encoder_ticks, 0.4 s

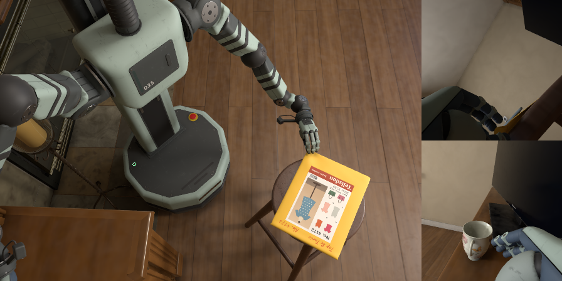R joints 153 15 -69 106 -51 5 34, 449 -548 1000, 57 30 -77, 51 -86 5, 81, tips 13 -11 103, 18 89 104, 3 90 105, -10 90 102. L joints 16 32 130 34 -46 -64 -106, 507 296 608, 74 -52 -44, -36 25 -90, 13, tips 12 -27 104, 18 -52 105, 3 -52 105, -11 -50 102. Torso joints 607. Camera 716 -238 1768, -37 24 -90, 66 74 -8
3786,2216,1259,3257,1467,2105,2440,81,13,-11,103,18,89,104,3,90,105,-10,90,102,2236,2412,3528,2440,1524,1315,844,13,12,-27,104,18,-52,105,3,-52,105,-11,-50,102,607

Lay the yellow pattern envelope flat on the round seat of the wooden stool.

3787,2216,1259,3258,1467,2105,2440,81,13,-10,103,18,89,104,3,90,105,-11,90,103,2229,2415,3532,2444,1520,1312,847,20,12,-21,104,18,-57,105,3,-57,105,-11,-57,102,607
